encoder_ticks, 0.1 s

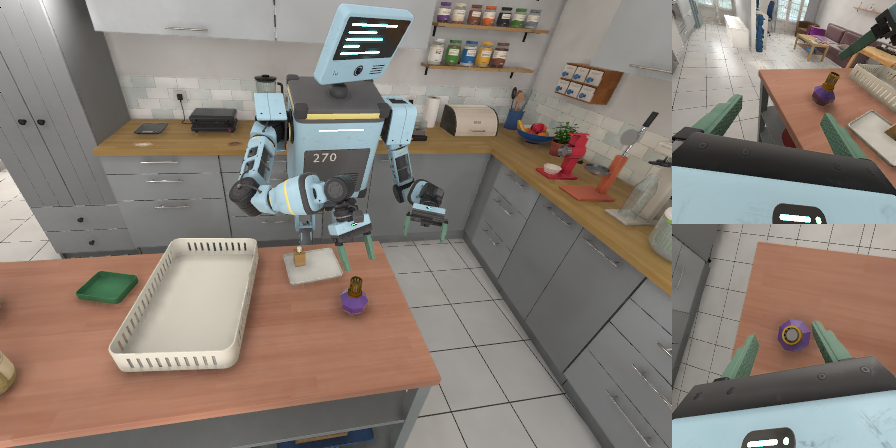R joints 80 20 -58 92 -134 86 38, 599 -63 181, 48 20 -85, 34 -94 -3, 75. L joints 12 19 2 128 49 -52 156, 481 208 148, 81 -52 -27, -55 -84 -2, 110. Torso joints 480. Base. Camera 1198 -321 744, -79 24 -57, 25 97 6
2963,2277,1392,3095,524,3027,2478,75,2185,2268,2069,3500,2605,1462,3823,110,480,0,0,2048

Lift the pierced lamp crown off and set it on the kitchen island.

2970,2260,1381,3069,510,3039,2491,75,2242,2215,1981,3426,2555,1464,3803,110,480,0,0,2048
